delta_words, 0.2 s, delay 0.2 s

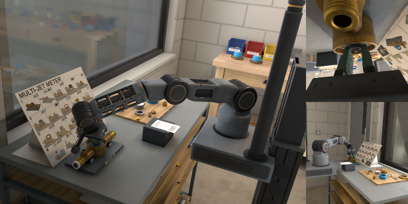R -163 616 1051, 17 81 56, -96 0 29, 21. Base. Camera 694, 4 38 92, 100 -10 0

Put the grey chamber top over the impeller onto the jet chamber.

R down 3 open 15 B500500500
